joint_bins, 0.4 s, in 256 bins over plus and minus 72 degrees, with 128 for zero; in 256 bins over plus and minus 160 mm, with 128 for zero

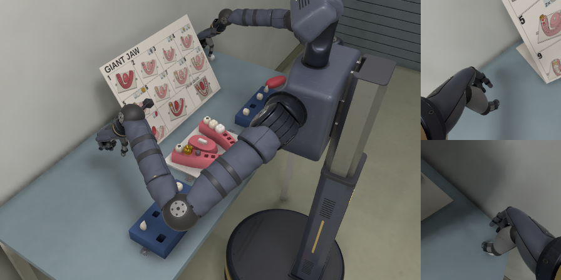R joints 80 55 -89 63 86 -44 3, 681 -430 58, 0 0 -100, 99 11 0, 28, tips 14 17 124, 15 76 126, 6 44 74, -10 40 66, -21 39 59. L joints 37 61 -26 111 53 -80 32, 545 354 127, 0 0 -100, -100 -1 0, 20, tips 15 -22 124, 15 -71 125, 7 -43 74, -10 -40 66, -21 -39 60. Torso joints 658. Base. Camera -178 998 1020, 37 -64 -68, -86 -50 1

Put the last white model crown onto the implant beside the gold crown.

128 129 128 127 130 128 126 75 128 128 128 128 128 128 128 128 128 128 128 128 128 128 128 128 128 128 128 128 128 128 54 128 128 128 128 128 128 128 128 128 128 128 128 128 128 128 129 128 128 128
